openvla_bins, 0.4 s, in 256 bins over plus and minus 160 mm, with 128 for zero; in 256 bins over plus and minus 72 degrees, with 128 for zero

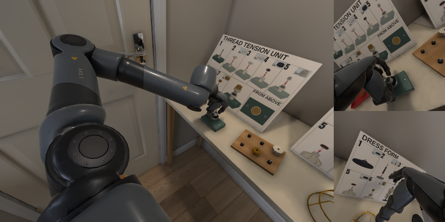R 513 76 278, 0 74 68, 98 -15 16, 96, tips 17 -13 122, 29 106 123, 6 107 125, -18 107 121. L 201 14 609, 0 75 66, -77 42 -48, 12, tips 17 -26 108, 26 -66 109, 6 -43 70, -13 -40 63. Camera 471, 0 -74 -67

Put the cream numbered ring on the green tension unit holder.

128 128 128 128 128 128 255 128 128 128 128 128 128 128 128 128 128 128 128 128 116 118 128 128 128 33 128 128 128 128 128 128 128 128 130 128 128 129
